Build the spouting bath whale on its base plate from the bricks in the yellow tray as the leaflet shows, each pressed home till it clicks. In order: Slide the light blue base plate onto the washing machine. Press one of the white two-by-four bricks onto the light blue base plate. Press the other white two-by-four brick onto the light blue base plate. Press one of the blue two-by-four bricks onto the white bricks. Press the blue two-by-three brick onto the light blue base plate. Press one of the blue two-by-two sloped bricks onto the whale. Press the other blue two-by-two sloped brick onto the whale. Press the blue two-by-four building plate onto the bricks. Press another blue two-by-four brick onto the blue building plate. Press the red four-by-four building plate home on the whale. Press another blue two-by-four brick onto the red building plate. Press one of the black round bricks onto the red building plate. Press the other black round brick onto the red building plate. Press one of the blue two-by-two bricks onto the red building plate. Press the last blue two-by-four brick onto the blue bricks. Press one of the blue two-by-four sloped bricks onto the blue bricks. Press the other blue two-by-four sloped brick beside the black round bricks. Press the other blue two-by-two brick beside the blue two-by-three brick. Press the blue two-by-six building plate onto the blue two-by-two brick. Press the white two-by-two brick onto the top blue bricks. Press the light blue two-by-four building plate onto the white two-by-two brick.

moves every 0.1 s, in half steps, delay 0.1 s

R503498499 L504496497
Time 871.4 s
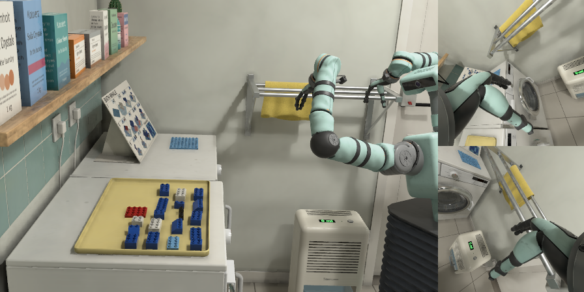C517 R659599738500600500453500588081t513490603i518589604m503589605e736562753 L583598692500600500547500412081t513510603i518411604m503410605e586609623

Lm500501500
Li498500500m500516499
Li497500500m500537488
Li496500500m501547468
Li497500500m502536463
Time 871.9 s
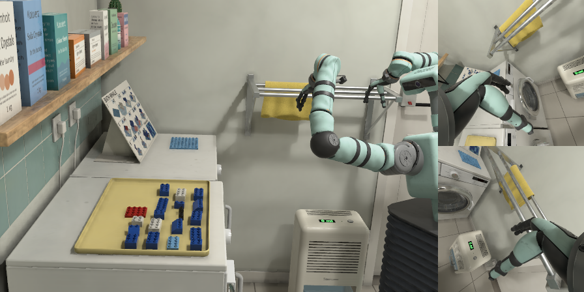C517 R659599738500600500453500588081t513490603i518589604m503589605e736562753 L583598692500600500547500412074t513510603i516411604m503437600e586609623

Li498500500m501517472
hold
Lm500502494
Lm500500496
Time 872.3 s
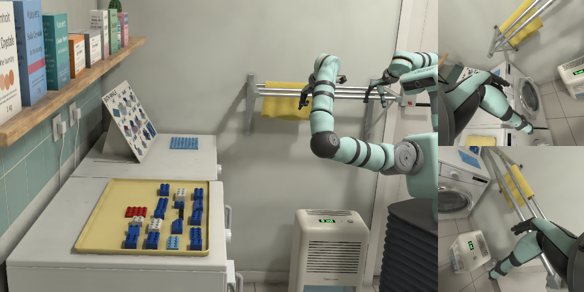C517 R659599738500600500453500588081t513490603i518589604m503589605e736562753 L583598692500600500547500412061t513510603i513411604m505463566e586609623

R505488496e505488491 L504488497
R505474494502500501500e514464476 L505474496502500501500e503478495
R506466496e517452471 L507466495e505468491
R505474498e511460479 L506472496e505468491
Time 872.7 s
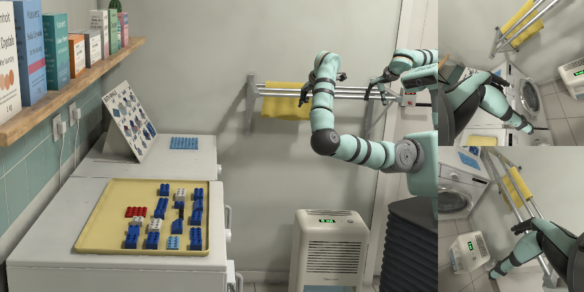C517 R659597738500600500453500588081t513490603i518589604m503589605e738558751 L583596692500600500547500412061t513511603i513411604m505463563e586607623

R501490503e504480493 L502490501
R499500506498500499500e498496499 L500500504498500499500
hold
hold
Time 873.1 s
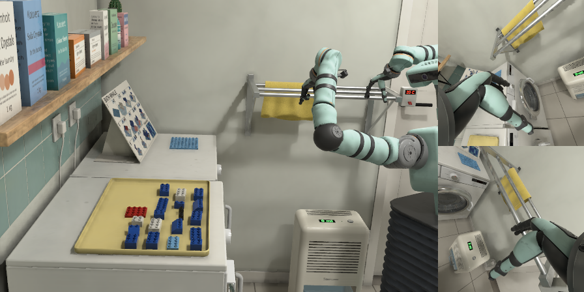C517 R659594738501600500453500588081t513490603i518589604m503589605e739552748 L583593692500600500547500412061t513511603i513411604m505463563e587602621

hold
hold
L504496497 B493504507
R503498499 B481512520
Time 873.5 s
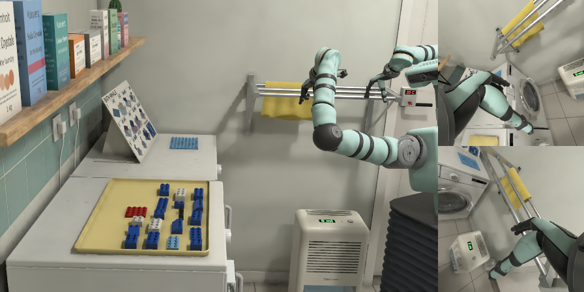C517 R659594738500600500452500588081t513490603i518589604m503589605e739552747 L583593692500600500547500412061t513511603i513411604m505463563e587602622

B470520533
B461525542
R499494484502500501500 B457527546
R502496496 B459525544
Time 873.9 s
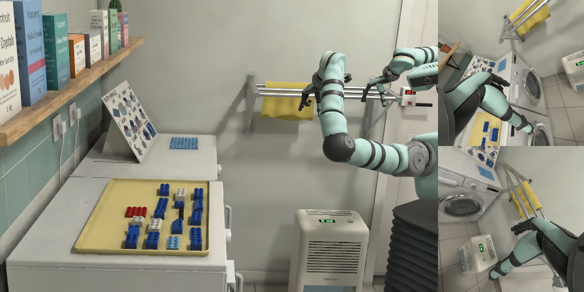C517 R649594713500600500443500582081t513490603i518589604m503589605e730552734 L579593660500600500557500418061t513511603i513411604m505463563e590603595

B466521536
B478514524
B492506511
B502503508
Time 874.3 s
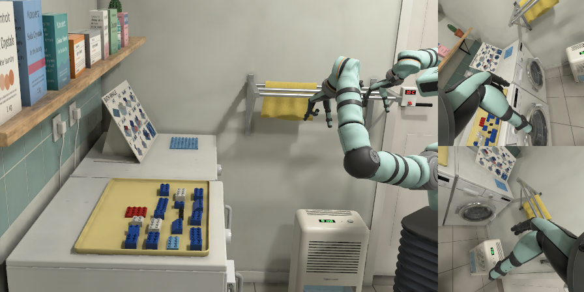C517 R644593691500600501436499577081t513490603i518589604m503589605e721553719 L579593631500600501564500423061t513511603i513411604m505463563e596602565

B510507515
B516512525
B521517536
B526522546
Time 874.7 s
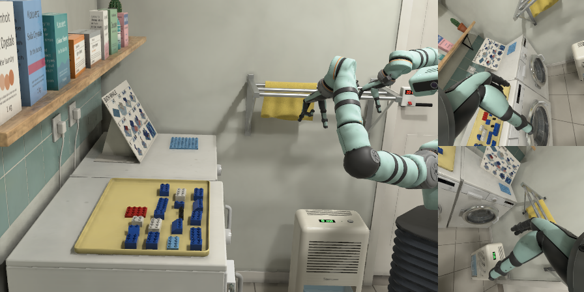C517 R634594690500600500431500573081t513490603i518589604m503589605e711553719 L572593626500600500569500427061t513511603i513411604m505463563e594602559

B530526553
B534529560
B538533567
B540536572
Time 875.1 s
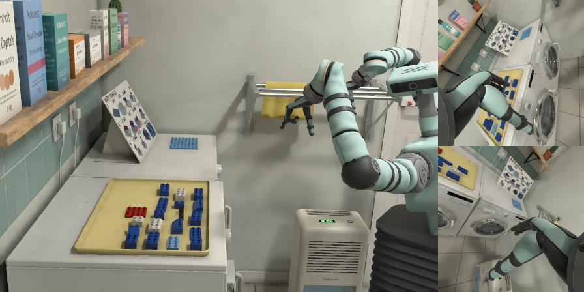C517 R605594676500600500420500560081t513490603i518589604m503589605e679552719 L556593602500600500580500440061t513511603i513411604m505463563e590602542

R500498496 B542537575
B543538578
B543539579
B542538577
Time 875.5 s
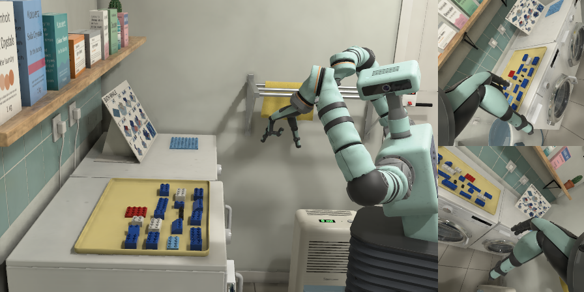C517 R571594650500600500408500539081t513490603i518589604m503589605e634552709 L540593567500600500592500461061t513511603i513411604m505463563e587603517

B541537574
B539535570
B536532565
B533528559
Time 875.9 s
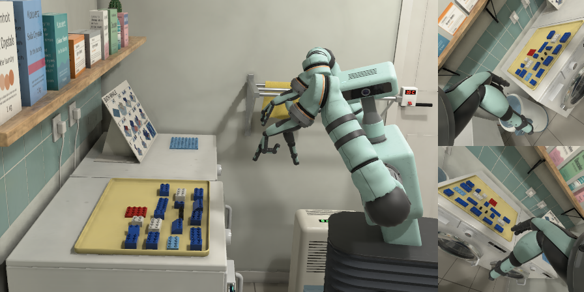C517 R545594618500600500402500518081t513490603i518589604m503589605e592552690 L533593530500600500598500482061t513511603i513411604m505463563e591603492

B529525551
B524521542
B519516533
B513510524
